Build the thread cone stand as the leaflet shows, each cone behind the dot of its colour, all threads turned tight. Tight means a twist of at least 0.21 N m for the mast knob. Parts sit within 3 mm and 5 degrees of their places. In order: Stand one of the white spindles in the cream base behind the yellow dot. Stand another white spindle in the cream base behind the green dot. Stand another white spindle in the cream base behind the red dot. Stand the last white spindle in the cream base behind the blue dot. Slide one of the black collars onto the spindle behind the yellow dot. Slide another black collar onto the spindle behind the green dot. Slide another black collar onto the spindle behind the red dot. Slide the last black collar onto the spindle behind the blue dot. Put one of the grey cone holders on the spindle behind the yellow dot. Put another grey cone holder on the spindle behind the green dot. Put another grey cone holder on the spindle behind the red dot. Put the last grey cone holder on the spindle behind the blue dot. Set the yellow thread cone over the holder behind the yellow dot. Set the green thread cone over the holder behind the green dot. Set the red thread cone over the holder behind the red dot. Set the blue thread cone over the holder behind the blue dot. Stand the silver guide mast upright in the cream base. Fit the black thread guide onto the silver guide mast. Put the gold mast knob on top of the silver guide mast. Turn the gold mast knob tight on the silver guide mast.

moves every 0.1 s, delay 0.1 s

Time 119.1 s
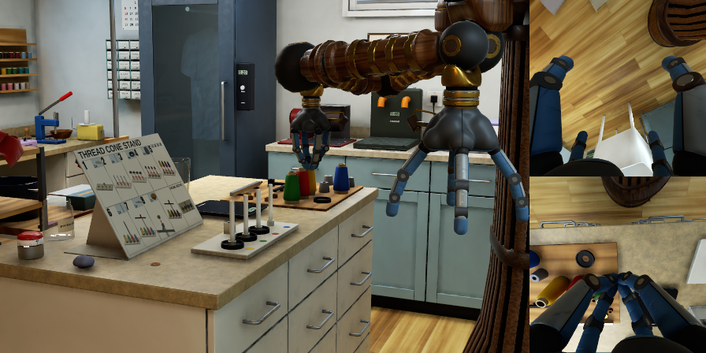C510 R534592837501600501405501469003t500490680i511501681m500512680r488500680e606531910 L582571568500600500518500598195t500610679i610500679m500390679r390500679e518511648

R515496528499517501500t500471500i529500500m500525499r475500499
R514496528500517500500t500468499i531500499m500531500r469500500
R514496528500517500500i525500499m500524500r475500500
R514496528500517500500
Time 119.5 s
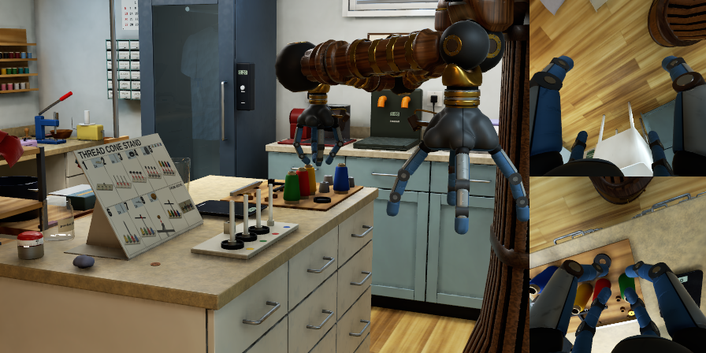C510 R540590849500600500400500494058t500460680i536500680m500537679r464500679e619529914 L582571569500600500518500598195t500610679i610500679m500390679r390500679e518511648

R512500526500516500500
R510507521500513500500e519503501
R507512513500508500500
R504512506
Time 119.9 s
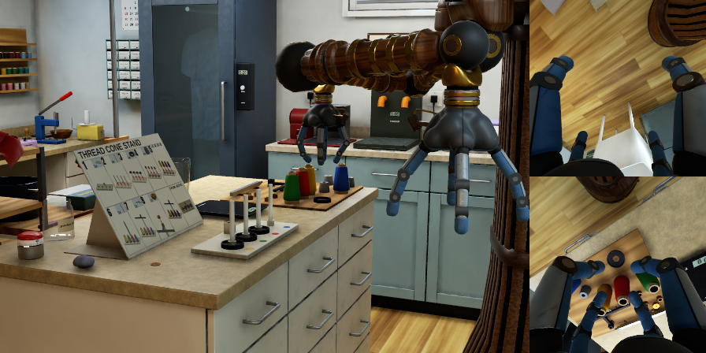C510 R544591860500600500401500516070t500455679i545500679m500545679r455500679e631531916 L582571569500600500518500598195t500610679i610500679m500390679r390500679e518511648

R502509501
hold
R501500500500501500500
hold
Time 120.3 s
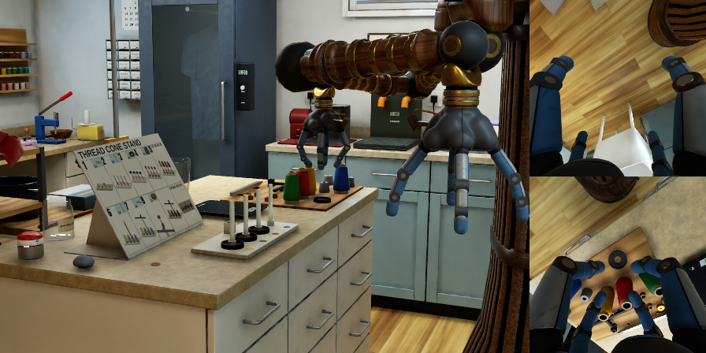C510 R544595860500600500402500517070t500455679i545500679m500545679r455500679e633533915 L582571569500600500518500598195t500610679i610500679m500390679r390500679e518511648

R501499500500500500500
hold
hold
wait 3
R501504500t500502499i497500499m500497499r503500499
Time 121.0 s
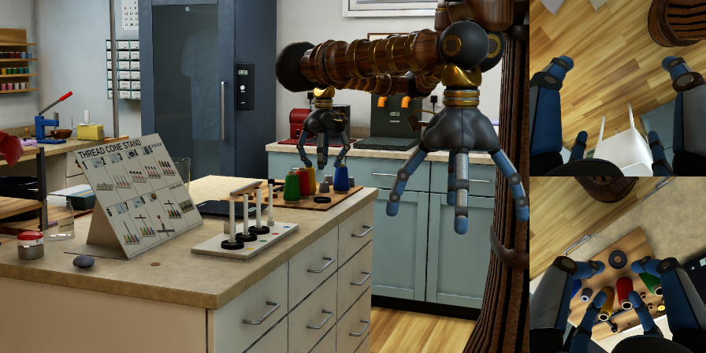C510 R544595860500600500402500518070t500455679i545500679m500545679r455500679e633533915 L582571569500600500518500598195t500610679i610500679m500390679r390500679e518511648

R501511500t500506498i491500497m500491497r509500497
R501521500501500500500t500502499i497500499m500497499r503500499
R501530500t500505499i493500498m500492498r507500498
R501538499t500499501i500500501m500500501r500500501e501517494
